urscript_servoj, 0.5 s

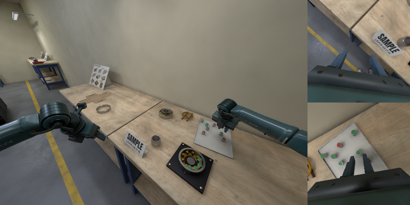R joints 69 53 -71 80 -128 86 82, 573 -428 73, 24 -36 -90, -82 -57 0, 24. L joints 64 67 -61 125 -113 81 44, 454 257 149, 43 -9 -90, -18 -98 1, 68. Torso joints 410. Base. Head -1 29. Camera 120 -2 514, 87 -2 -49, -2 -100 0
servoj([1.2004, 0.9167, -1.2418, 1.3932, -2.2389, 1.4935, 1.4228]) # right
rq_move(199) # right
servoj([1.1250, 1.1626, -1.0593, 2.1773, -1.9700, 1.4174, 0.7753]) # left
rq_move(97) # left
set_torso([0.410])
set_base([0.000, 0.000, 0.0000])
set_head([-0.0199, 0.5139])

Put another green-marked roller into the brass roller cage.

servoj([1.1795, 0.8739, -1.2480, 1.2662, -2.2619, 1.4244, 1.4003]) # right
set_base([0.000, 0.000, 0.0001])
